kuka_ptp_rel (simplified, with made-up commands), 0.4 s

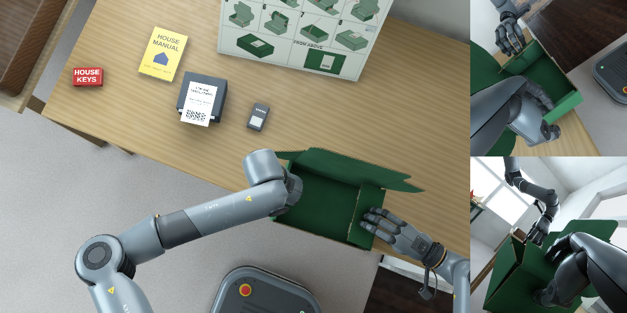R joints 6 29 -14 92 111 -63 -86, 494 -77 846, 16 71 -69, 14 67 72, 58, tips 17 10 123, 27 84 125, 6 84 125, -16 84 121. L joints 31 59 -47 112 77 -69 -39, 483 185 859, -2 24 -97, -7 97 24, 29, tips 17 -23 124, 25 -68 124, 6 -70 125, -15 -70 121. Torso joints 689. Base. Camera 378 253 1888, 15 6 -99, 37 -93 0

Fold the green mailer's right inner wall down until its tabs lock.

R: PTP_REL {A1 0.29, A2 -0.20, A3 -0.05, A4 -0.52, A5 -0.04, A6 -0.08, A7 -0.20}
R: GRIP(57.5)
R: SET_thumb({thumb_x 0.3, thumb_y 1.8, thumb_z 0.9})
R: SET_index({index_x 0.0, index_y -0.7, index_z 1.0})
R: SET_middle({middle_x 0.0, middle_y -1.8, middle_z 0.0})
L: GRIP(43.6)
L: SET_index({index_x 0.0, index_y -1.3, index_z -0.9})
